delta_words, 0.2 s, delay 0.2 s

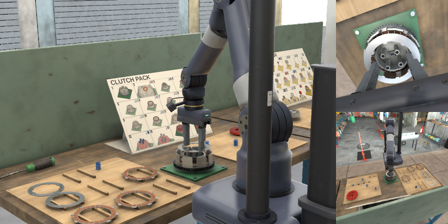R 77 471 1516, 0 100 0, -70 0 72, 55. Base. Camera 1422, 0 23 97, 100 2 0

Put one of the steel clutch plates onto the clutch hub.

R down 14 tipaway 0 open 2 B500500500
